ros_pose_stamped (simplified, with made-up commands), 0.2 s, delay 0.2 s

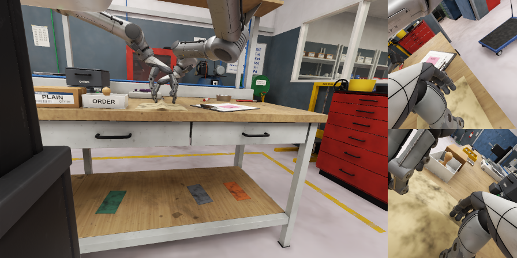R 701 -255 872, 0 2 -100, 0 100 2, 72, tips 11 7 134, 25 96 136, 7 95 136, -11 95 131. L 562 -234 918, 0 -1 -100, 0 100 -1, 57, tips 13 -14 134, 25 -87 136, 6 -88 135, -11 -88 131. Camera -224 -185 967, 94 -23 -25, -22 -97 6
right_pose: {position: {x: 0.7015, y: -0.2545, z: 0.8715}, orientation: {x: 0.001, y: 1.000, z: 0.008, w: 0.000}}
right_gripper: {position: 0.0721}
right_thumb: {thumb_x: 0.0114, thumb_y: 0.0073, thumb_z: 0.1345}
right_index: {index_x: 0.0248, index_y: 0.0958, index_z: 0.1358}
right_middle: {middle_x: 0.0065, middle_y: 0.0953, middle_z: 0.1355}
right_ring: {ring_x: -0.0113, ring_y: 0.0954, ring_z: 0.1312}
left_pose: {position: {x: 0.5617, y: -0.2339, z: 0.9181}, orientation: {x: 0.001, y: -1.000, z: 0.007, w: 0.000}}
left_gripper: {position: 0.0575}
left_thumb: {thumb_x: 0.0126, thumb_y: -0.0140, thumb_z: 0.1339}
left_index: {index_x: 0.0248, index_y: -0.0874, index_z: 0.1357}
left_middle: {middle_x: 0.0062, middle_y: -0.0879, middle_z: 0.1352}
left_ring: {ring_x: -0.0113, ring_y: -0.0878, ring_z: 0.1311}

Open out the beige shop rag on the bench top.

right_pose: {position: {x: 0.7013, y: -0.2547, z: 0.8624}, orientation: {x: 0.001, y: 1.000, z: 0.008, w: 0.001}}
right_gripper: {position: 0.0719}
right_thumb: {thumb_x: 0.0118, thumb_y: 0.0067, thumb_z: 0.1336}
right_index: {index_x: 0.0245, index_y: 0.0950, index_z: 0.1355}
right_middle: {middle_x: 0.0067, middle_y: 0.0948, middle_z: 0.1355}
right_ring: {ring_x: -0.0114, ring_y: 0.0951, ring_z: 0.1312}
left_pose: {position: {x: 0.5616, y: -0.2338, z: 0.9182}, orientation: {x: 0.002, y: -1.000, z: 0.007, w: 0.000}}
left_gripper: {position: 0.0576}
left_thumb: {thumb_x: 0.0122, thumb_y: -0.0136, thumb_z: 0.1346}
left_index: {index_x: 0.0248, index_y: -0.0876, index_z: 0.1357}
left_middle: {middle_x: 0.0062, middle_y: -0.0874, middle_z: 0.1359}
